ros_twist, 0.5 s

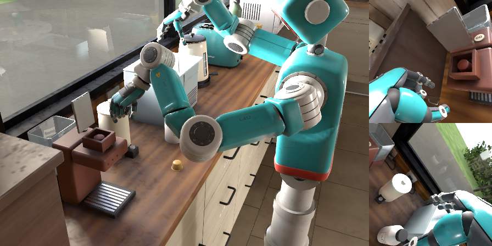R 415 -25 1248, 0 0 -100, 100 0 0, 63, tips 10 -8 81, 14 69 82, 3 70 83, -8 70 80, -19 69 68. L 407 251 1140, 7 -6 -100, -66 -75 0, 18, tips 10 -11 82, 10 -50 83, 4 -28 49, -6 -27 43, -14 -26 39. Camera -13 873 1545, 34 -80 -49, -92 -40 2

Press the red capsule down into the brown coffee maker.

finished: true
